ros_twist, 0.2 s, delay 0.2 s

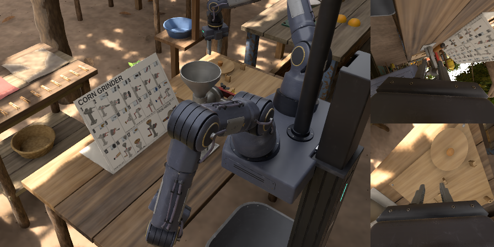R 544 -300 964, -1 0 -100, -51 -86 0, 38. L 165 428 927, 48 -78 -39, 85 31 43, 28. Base. Camera -359 1013 1856, 49 -59 -64, -78 -63 -1

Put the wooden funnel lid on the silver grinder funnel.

right_twist: {linear: {x: 0.039, y: -0.193, z: -0.119}, angular: {x: -0.01, y: 0.00, z: -0.42}}
right_gripper: {position: 0.038}
left_twist: {linear: {x: 0.000, y: 0.000, z: 0.000}, angular: {x: 0.00, y: 0.00, z: 0.00}}
left_gripper: {position: 0.028}
cmd_vel: {linear: {x: 0.000, y: 0.000}, angular: {z: 0.00}}
